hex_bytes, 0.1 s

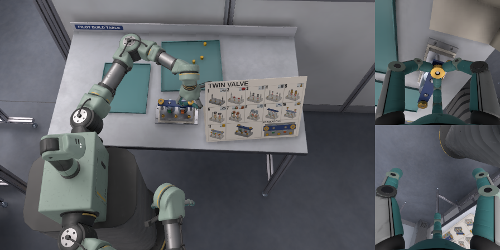R -75 1250 269, 0 100 0, -7 0 100, 142, tips 0 -82 147, 71 41 147, -71 41 147. L -11 1338 790, 1 100 1, 73 -1 -69, 22, tips 0 19 131, 16 -10 132, -16 -10 132. Base. Camera 1436, -2 89 45, 100 2 0

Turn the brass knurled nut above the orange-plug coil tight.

7FF8048008008008000008008008008008008008008008008008008007F77F4808F30800800800800800800800800800800800800
